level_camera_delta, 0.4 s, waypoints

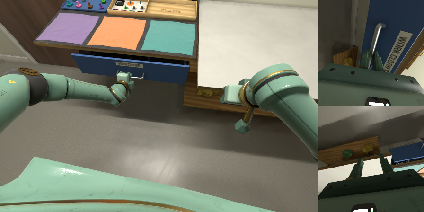R 238 422 261, 7 90 42, -99 0 16, 46. L -152 615 527, 13 47 87, 7 -88 47, 12. Base. Head 11 60. Camera 1306, 0 87 50, 100 0 0

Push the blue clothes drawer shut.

R500500500 L504501529500500501497 B500500500 E499500
